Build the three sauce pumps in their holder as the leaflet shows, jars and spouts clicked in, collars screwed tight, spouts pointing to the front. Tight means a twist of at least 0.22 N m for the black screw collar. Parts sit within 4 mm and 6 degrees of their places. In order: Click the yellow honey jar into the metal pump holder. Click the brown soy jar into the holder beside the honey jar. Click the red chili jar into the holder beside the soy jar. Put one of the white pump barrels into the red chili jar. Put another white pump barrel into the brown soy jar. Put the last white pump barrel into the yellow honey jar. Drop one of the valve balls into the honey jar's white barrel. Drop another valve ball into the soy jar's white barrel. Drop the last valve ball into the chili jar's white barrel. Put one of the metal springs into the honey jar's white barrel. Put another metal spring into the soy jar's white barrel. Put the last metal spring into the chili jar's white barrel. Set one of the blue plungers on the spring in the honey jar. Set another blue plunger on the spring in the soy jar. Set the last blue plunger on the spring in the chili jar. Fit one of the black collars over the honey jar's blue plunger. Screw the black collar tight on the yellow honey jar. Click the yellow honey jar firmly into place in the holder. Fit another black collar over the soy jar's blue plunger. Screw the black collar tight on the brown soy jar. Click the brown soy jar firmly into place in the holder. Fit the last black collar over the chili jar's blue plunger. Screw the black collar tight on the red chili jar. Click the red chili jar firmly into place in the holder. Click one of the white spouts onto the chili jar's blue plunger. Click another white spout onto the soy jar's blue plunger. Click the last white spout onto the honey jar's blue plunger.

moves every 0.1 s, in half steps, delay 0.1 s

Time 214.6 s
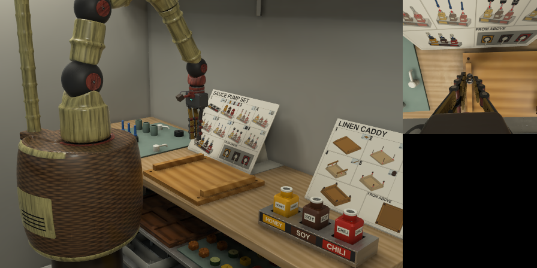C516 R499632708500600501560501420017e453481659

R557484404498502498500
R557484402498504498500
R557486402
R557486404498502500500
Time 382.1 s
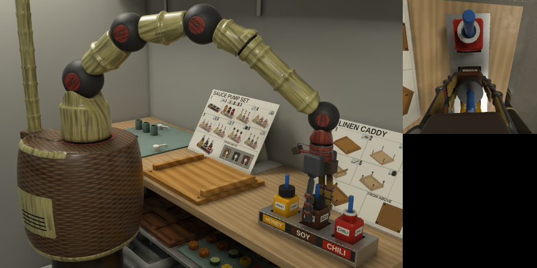C516 R583644555500600500427499431057e500515584

R496510500
R496518500
R494522500
R494524500
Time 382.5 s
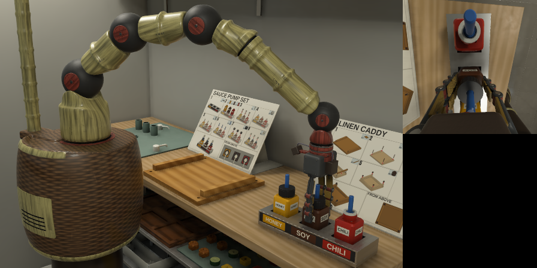C516 R583644555500600500428500431057e501516583

R494522500
R494506500
R496492500
R496490500
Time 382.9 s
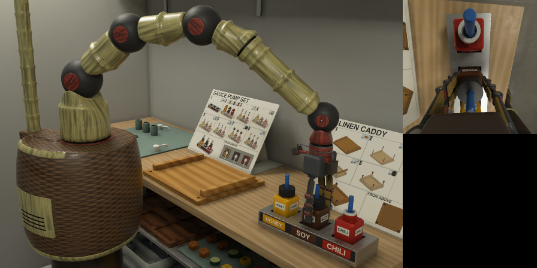C516 R583644555500600500427500431057e501516583

R496488500
hold
hold
R496492500500500500519
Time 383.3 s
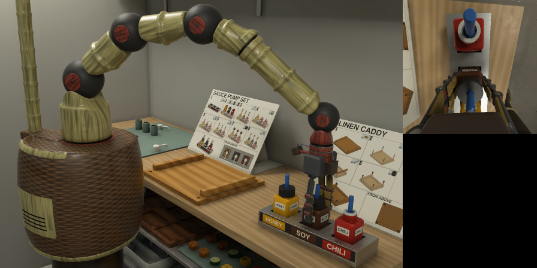C516 R583644555500600500427500431057e500515584

R496496500
hold
R496492500
R496468500
R494440502
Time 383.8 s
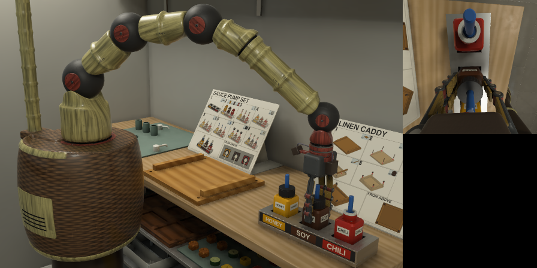C516 R583643555500600500427500431065e500514584

R491410507500498498500
R481402519500496500500
R459422547500492500500
R439456574502486502500
